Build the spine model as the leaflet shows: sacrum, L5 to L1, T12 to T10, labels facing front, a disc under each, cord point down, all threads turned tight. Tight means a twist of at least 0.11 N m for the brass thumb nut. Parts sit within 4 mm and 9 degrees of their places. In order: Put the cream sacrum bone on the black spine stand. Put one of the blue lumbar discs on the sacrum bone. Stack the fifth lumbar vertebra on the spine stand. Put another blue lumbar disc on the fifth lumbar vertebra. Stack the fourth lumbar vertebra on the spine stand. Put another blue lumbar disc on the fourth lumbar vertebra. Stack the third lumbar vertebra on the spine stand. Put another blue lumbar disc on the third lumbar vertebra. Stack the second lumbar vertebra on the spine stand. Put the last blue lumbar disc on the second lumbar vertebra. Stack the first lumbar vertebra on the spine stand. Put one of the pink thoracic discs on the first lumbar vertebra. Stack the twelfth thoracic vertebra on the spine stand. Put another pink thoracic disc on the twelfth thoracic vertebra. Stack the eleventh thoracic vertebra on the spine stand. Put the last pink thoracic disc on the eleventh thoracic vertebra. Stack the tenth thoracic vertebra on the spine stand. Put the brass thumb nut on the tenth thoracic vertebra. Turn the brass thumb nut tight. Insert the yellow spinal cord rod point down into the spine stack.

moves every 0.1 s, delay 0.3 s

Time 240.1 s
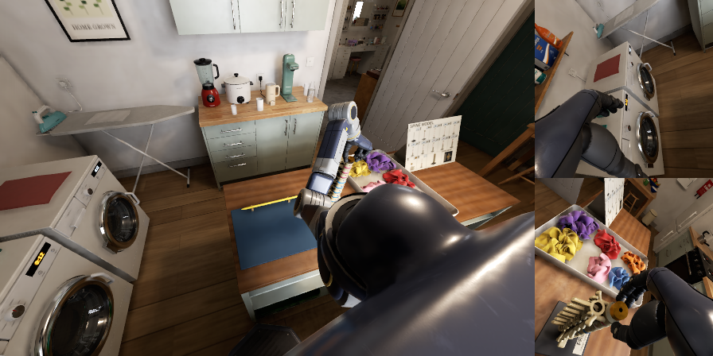C545 R586613393500600500598500521028t514526624i524570625m506569625r490543556l478542551e534609330 L359565263500600500564500423096t515512623i521394624m504394625r487393622l472396602e381563182 E460545

R503500499501444500500t501499500r500500504l500500503
R503500500501444500500r500499504l500499504
R502500500501444501500t501499500
R501500501501444501500m500501500r500500503
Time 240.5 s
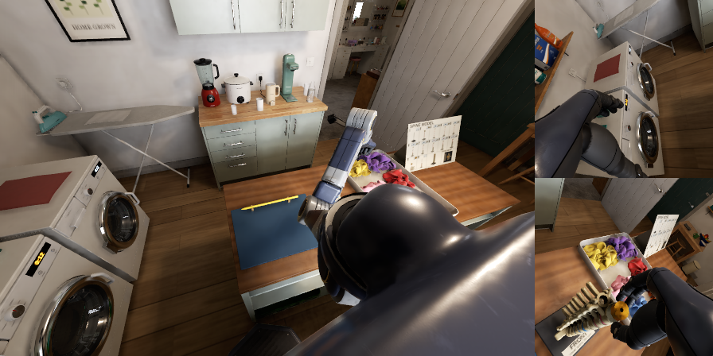C545 R586613393500600499557501582029t514525624i524570625m506569625r490543558l478541552e540614326 L359565263500600500564500423096t515512623i521394624m504394625r487393622l472396602e381563182 E460545

R501500501501444501500r500498504l501498503
R501500500501444501500l501498503
R501499500501444501500r500498504l501499503
R501499500501446501500r500500502
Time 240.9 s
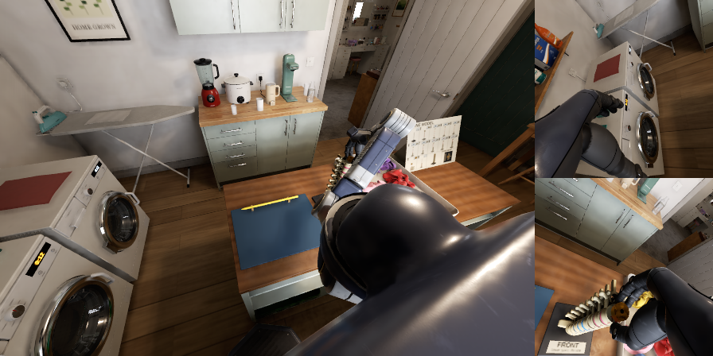C545 R587613393500600499488501599030t515524624i524570625m506569625r490542561l478541555e548610327 L359565263500600500564500423096t515512623i521394624m504394625r487393622l472396602e381563182 E460545

R500500500501450500500l500500502
R500500499501467500500l500500501
R500500499500487501500
hold
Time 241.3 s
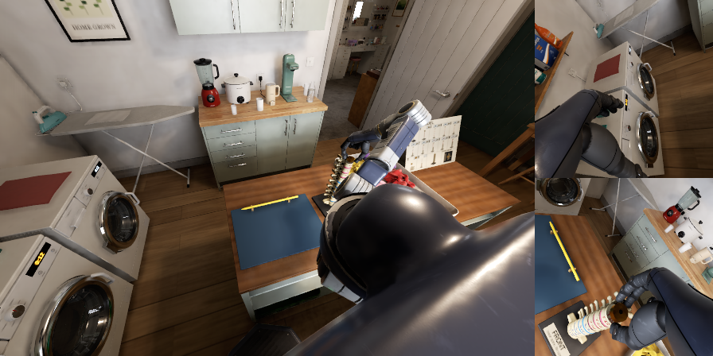C545 R587613394500600499419500558030t515524624i524570625m506570625r490540566l479539559e563596332 L359565263500600500564500423096t515512623i521394624m504394625r487393622l472396602e381563182 E460545

Rt500502500i500497500m500498500
Rt500504500i500495500m500496500
Rt500504500i500495500m500496500
Rt500504500i500494500m500496500
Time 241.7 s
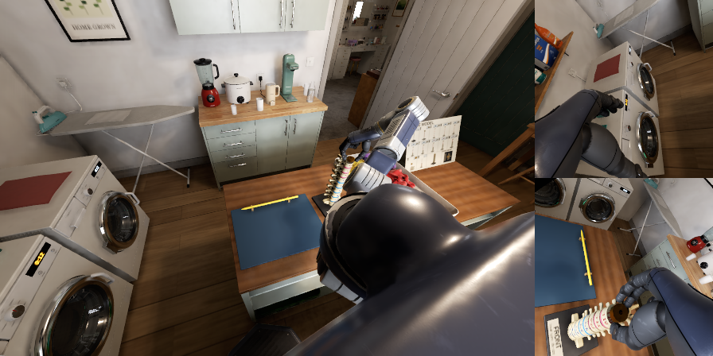C545 R586612394500600499409500540030t515524624i524570625m506570625r490541566l479539559e568588333 L359565263500600500564500423096t515512623i521394624m504394625r487393622l472396602e381563182 E460545

Rt500499500m500496500
Rt500503499i499498499m500499500
Rt501508498i499497498m500499499r500500499l500500499
Rt501513497i499496498m500498498r500500497l501500497
R501500499501501500500m500497498
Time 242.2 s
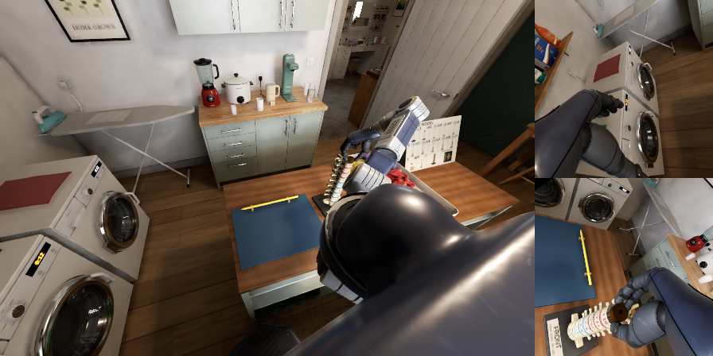C545 R586612394499600499409500541023t515526625i525564626m506564625r490541566l479539559e568588333 L359565263500600500564500423096t515512623i521394624m504394625r487393622l472396602e381563182 E460545

R501500499501517500500i499494499m500496499r500500497l501501497
R501501499500537500500r500500497l501500498
R500501498500549500500t501506499i499495499m500497500l500500498
R500501497500554500500t501507498m500497499r500500497l500500498
R501501497499555500500t502509498i499494499l500500498
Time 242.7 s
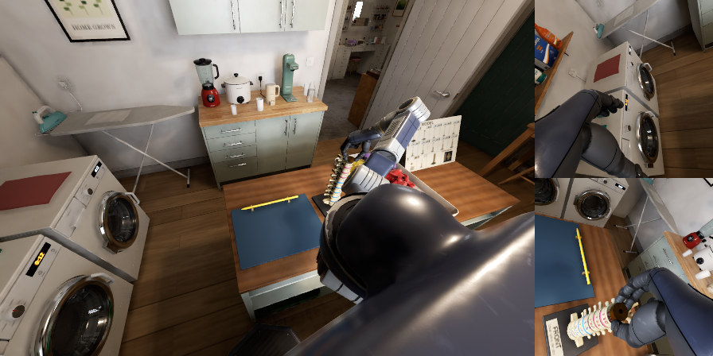C545 R587613394500600500418500557021t515529624i524565625m506564625r490541562l479540556e564596332 L359565263500600500564500423096t515512623i521394624m504394625r487393622l472396602e381563182 E460545

R501501498499555500500t502510497i499494498m500496498r500501497l500501498e466525491
R500501497499555500500l500501498
R500501497500555500500r499501498
R499501497500556500500t502509498r499501498l500501499
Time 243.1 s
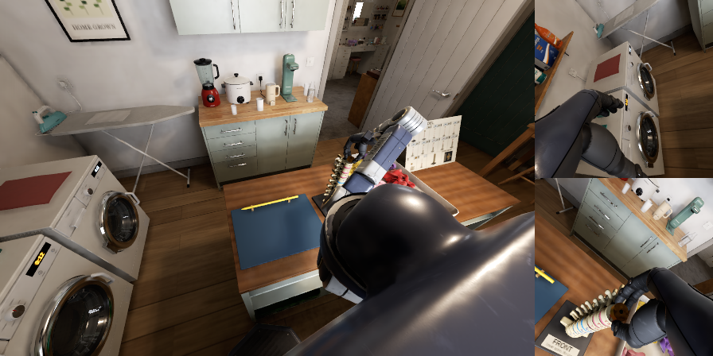C545 R587613393499600500474500596021t514529624i524565626m506564625r490540559l479540554e554608328 L359565263500600500564500423096t515512623i521394624m504394625r487393622l472396602e381563182 E460545

R499501498499556500500
R499501498499555500500
R499501498499555500500
R499501499499556500500
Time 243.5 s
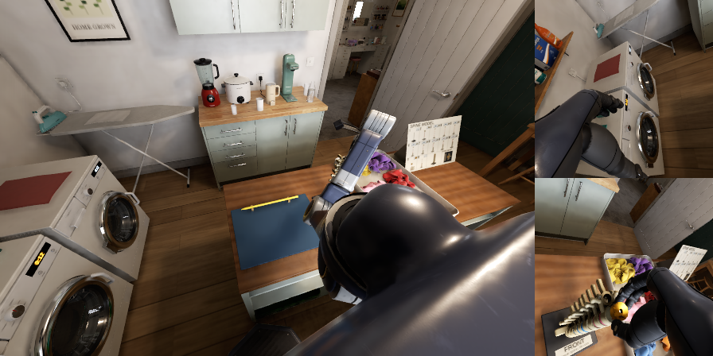C545 R586613393499600501562500578021t515530624i525565625m506565625r490542557l478541552e538614326 L359565263500600500564500423096t515512623i521394624m504394625r487393622l472396602e381563182 E460545

R499501499499556500500
R499501499499556500500
R499501499499556500500t500509498r500501499l500501499e501453528
R499500499499541500500t500504499i499497499m500498499r500501500
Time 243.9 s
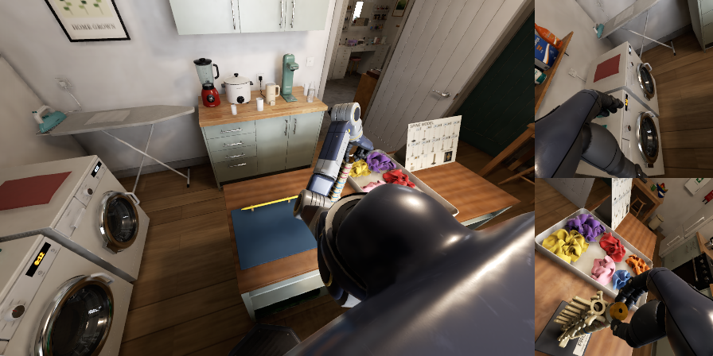C545 R586613393499600501599501517021t516529624i525565625m507564624r490542556l478541551e534609331 L359565263500600500564500423096t515512623i521394624m504394625r487393622l472396602e381563182 E460545

R499500499500518500500t500500499i500501500m500501500r500499500l500500501
Rt500498500i500502500m500502500r500499500l500499501
Rt500497500i500503500m500503500
hold
